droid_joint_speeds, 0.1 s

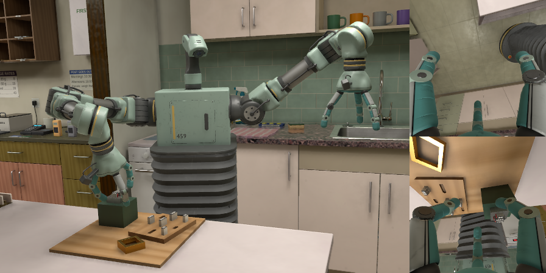R joints 104 29 -108 74 -94 114 -30, 510 -173 121, -36 13 -92, -79 -57 23, 75, tips 0 -45 147, 39 23 147, -39 22 146. L joints -11 128 11 90 -87 107 -117, 396 494 289, 0 0 -100, 0 -100 0, 142, tips 0 82 147, 71 -41 147, -71 -41 147. Torso joints 337. Camera 1620 144 463, -98 -7 -16, -6 100 -3

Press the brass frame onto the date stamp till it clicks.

[-0.08, -0.16, 0.10, -0.10, -0.23, -0.41, 0.82, 0.47, 0.000, 0.000, 0.000, 0.000, 0.000, 0.000, 0.000, 0.000, 0.000, -0.01, 0.00, 0.00, -0.01, 0.00, 0.00, -0.01, 0.00, 0.000, 0.000, 0.000, 0.000, 0.000, 0.000, 0.000, 0.000, 0.000, 0.000]
